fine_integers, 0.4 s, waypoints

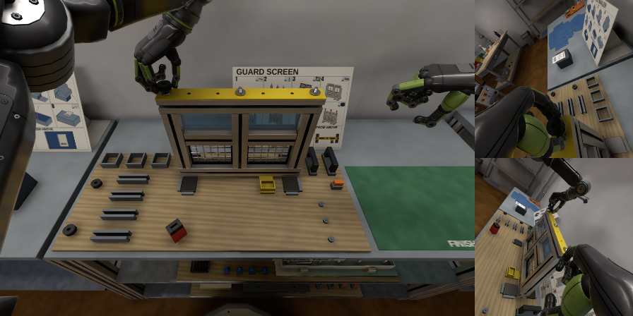R 464 -341 343, 12 32 -94, 32 88 35, 25, tips 16 19 106, 17 75 108, 6 44 74, -10 40 66, -22 39 59. L 571 170 354, 0 0 -100, 31 -95 0, 28, tips 15 -24 124, 24 -66 126, 7 -68 126, -10 -40 67, -22 -39 60. Base. Head 0 49. Camera 103 -3 627, 66 0 -75, 0 -100 0
46378,-34141,34325,5327,29842,5319,2487,1627,1923,10648,1672,7457,10798,618,4363,7410,-997,4017,6579,-2157,3902,5936,57118,17004,35450,-31010,-4860,-81,2822,1518,-2373,12430,2367,-6603,12554,668,-6788,12589,-977,-4021,6657,-2154,-3923,6003,0,0,0,-5,8492

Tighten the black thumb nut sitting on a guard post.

46340,-34101,34331,5330,29844,5317,2499,1619,1905,10653,1674,7463,10793,621,4369,7340,-1004,4035,6549,-2135,3905,5941,57043,16985,35446,-31047,-4822,-57,1093,1564,-3252,12284,2325,-6248,12461,568,-6317,12372,-977,-4023,6306,-2060,-3924,5756,24,7,1,-7,8483
